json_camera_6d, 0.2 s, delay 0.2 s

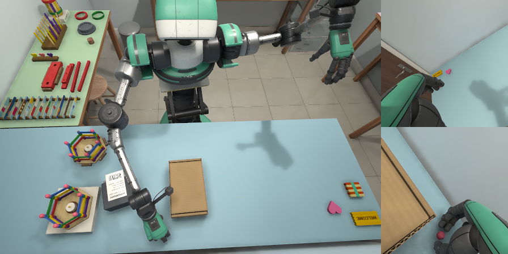R -115 416 792, -2 48 88, 47 78 -41, 24, tips 15 27 125, 23 66 126, 6 66 126, -10 40 66, -21 39 60. L 484 -214 711, -1 49 87, -20 -85 48, 96, tips 15 12 123, 21 -106 124, 4 -106 125, -13 -107 122, -28 -104 102. Base. Camera 912, 1 -48 -88
{"right": {"position": [-0.115, 0.416, 0.792], "rotation": [0.881, -0.408, 0.240, 0.473, 0.777, -0.415], "gripper": 0.024, "thumb": [0.015, 0.027, 0.125], "index": [0.023, 0.066, 0.126], "middle": [0.006, 0.066, 0.126], "ring": [-0.010, 0.040, 0.066], "little": [-0.021, 0.039, 0.060]}, "left": {"position": [0.484, -0.214, 0.711], "rotation": [-0.980, 0.167, -0.111, -0.200, -0.855, 0.479], "gripper": 0.096, "thumb": [0.015, 0.012, 0.123], "index": [0.021, -0.106, 0.124], "middle": [0.004, -0.106, 0.125], "ring": [-0.013, -0.107, 0.122], "little": [-0.028, -0.104, 0.102]}, "base": [0.000, 0.000, 0.000]}

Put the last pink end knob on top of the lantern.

{"right": {"position": [-0.116, 0.416, 0.792], "rotation": [0.881, -0.407, 0.240, 0.473, 0.778, -0.415], "gripper": 0.007, "thumb": [0.015, 0.037, 0.125], "index": [0.024, 0.056, 0.126], "middle": [0.007, 0.056, 0.126], "ring": [-0.010, 0.040, 0.066], "little": [-0.021, 0.039, 0.060]}, "left": {"position": [0.484, -0.214, 0.711], "rotation": [-0.980, 0.167, -0.111, -0.200, -0.854, 0.479], "gripper": 0.096, "thumb": [0.015, 0.012, 0.123], "index": [0.021, -0.106, 0.124], "middle": [0.004, -0.106, 0.125], "ring": [-0.013, -0.107, 0.122], "little": [-0.028, -0.104, 0.102]}, "base": [0.000, 0.000, 0.000]}
